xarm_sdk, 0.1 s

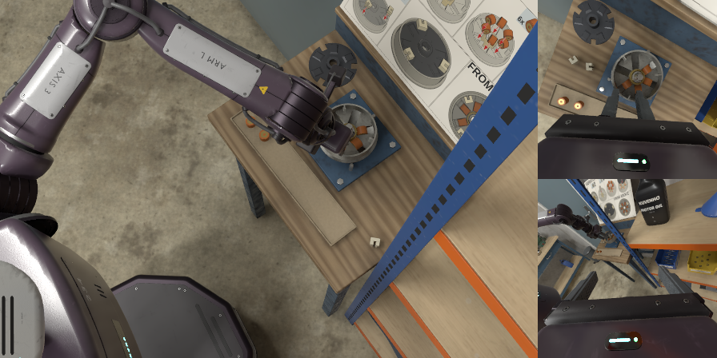R 348 -391 316, 52 69 -51, 54 -72 -43, 110. L 578 162 92, 29 10 -95, 47 -88 5, 29. Base. Camera 332 -192 1291, 9 26 -96, 89 -46 -4
right.set_servo_cartesian([347.8, -390.8, 316.0, -139.8, -48.1, 4.5])
right.set_gripper_position(850)
left.set_servo_cartesian([578.0, 162.3, 91.9, 176.8, -17.4, 29.1])
left.set_gripper_position(224)
base.move(0.0, 0.0, 0.0)

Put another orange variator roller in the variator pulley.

right.set_servo_cartesian([347.8, -390.7, 316.0, -139.9, -48.1, 4.6])
left.set_servo_cartesian([564.0, 179.4, 88.0, 174.9, -21.7, 21.8])
